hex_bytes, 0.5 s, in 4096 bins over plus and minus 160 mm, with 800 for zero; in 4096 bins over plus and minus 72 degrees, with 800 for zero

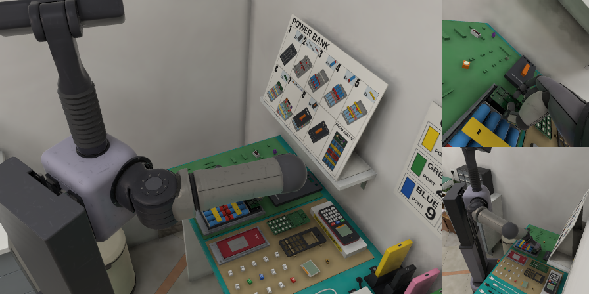R 100 1018 870, -6 98 17, 92 -1 40, 6, tips 15 26 90, 15 51 91, 6 38 52, -8 36 47. Base. Camera 1052, 0 67 74, 100 0 0

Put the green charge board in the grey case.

7EB8008328458087FEFFF800800800800800800800800800800800800800800800
